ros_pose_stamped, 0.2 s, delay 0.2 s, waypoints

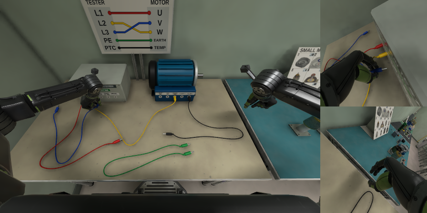R 456 -438 142, 7 3 -100, 30 -95 0, 21, tips 15 29 124, 24 65 125, 7 65 125, -10 40 66, -22 39 60. L 532 369 53, 24 -12 -96, 10 -98 15, 6, tips 14 -34 124, 25 -56 126, 6 -56 126, -10 -43 56, -22 -42 51. Base. Head 0 52. Camera 100 -1 584, 62 0 -79, 0 -100 0
right_pose: {position: {x: 0.4562, y: -0.4383, z: 0.1415}, orientation: {x: -0.988, y: -0.150, z: -0.035, w: 0.007}}
right_gripper: {position: 0.0208}
right_thumb: {thumb_x: 0.0149, thumb_y: 0.0290, thumb_z: 0.1239}
right_index: {index_x: 0.0237, index_y: 0.0649, index_z: 0.1254}
right_middle: {middle_x: 0.0065, middle_y: 0.0648, middle_z: 0.1254}
right_ring: {ring_x: -0.0098, ring_y: 0.0405, ring_z: 0.0658}
right_little: {little_x: -0.0216, little_y: 0.0387, little_z: 0.0598}
left_pose: {position: {x: 0.5319, y: 0.3693, z: 0.0535}, orientation: {x: 0.989, y: 0.060, z: 0.117, w: 0.067}}
left_gripper: {position: 0.0065}
left_thumb: {thumb_x: 0.0144, thumb_y: -0.0345, thumb_z: 0.1244}
left_index: {index_x: 0.0250, index_y: -0.0559, index_z: 0.1257}
left_middle: {middle_x: 0.0057, middle_y: -0.0560, middle_z: 0.1256}
left_ring: {ring_x: -0.0100, ring_y: -0.0429, ring_z: 0.0557}
left_little: {little_x: -0.0218, little_y: -0.0417, little_z: 0.0509}
base: {forward: 0.0000, left: 0.0000, turn_left: 0.000}
head: {pan: 0.001, tilt: 0.901}

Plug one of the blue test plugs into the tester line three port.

right_pose: {position: {x: 0.4551, y: -0.4378, z: 0.1424}, orientation: {x: -0.988, y: -0.150, z: -0.036, w: 0.007}}
right_gripper: {position: 0.0218}
right_thumb: {thumb_x: 0.0150, thumb_y: 0.0289, thumb_z: 0.1239}
right_index: {index_x: 0.0238, index_y: 0.0654, index_z: 0.1255}
right_middle: {middle_x: 0.0065, middle_y: 0.0653, middle_z: 0.1256}
right_ring: {ring_x: -0.0099, ring_y: 0.0412, ring_z: 0.0651}
right_little: {little_x: -0.0214, little_y: 0.0386, little_z: 0.0598}
left_pose: {position: {x: 0.4606, y: 0.3692, z: 0.0360}, orientation: {x: 0.993, y: 0.008, z: 0.113, w: 0.015}}
left_gripper: {position: 0.0000}
left_thumb: {thumb_x: 0.0165, thumb_y: -0.0526, thumb_z: 0.1184}
left_index: {index_x: 0.0220, index_y: -0.0469, index_z: 0.1227}
left_middle: {middle_x: 0.0056, middle_y: -0.0470, middle_z: 0.1215}
left_ring: {ring_x: -0.0101, ring_y: -0.0432, ring_z: 0.0554}
left_little: {little_x: -0.0215, little_y: -0.0417, little_z: 0.0509}
